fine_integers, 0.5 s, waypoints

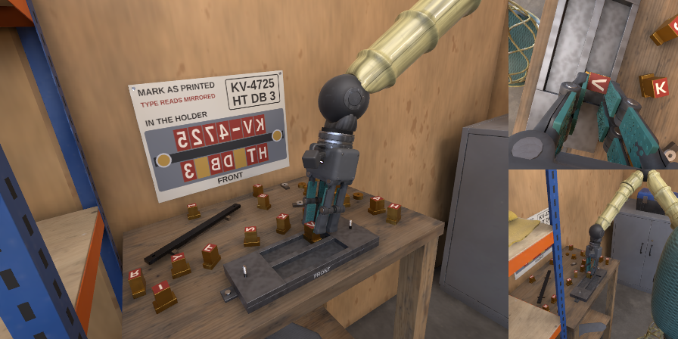R 565 -32 51, -1 26 -96, 100 5 0, 23. Base. Camera 210 240 316, 88 -36 -32, -41 -91 -11
56532,-3157,5113,-20258,-21261,-2694,2335,0,0,0

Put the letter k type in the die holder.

56611,-3124,5559,-20264,-21250,-2707,3354,13,0,2
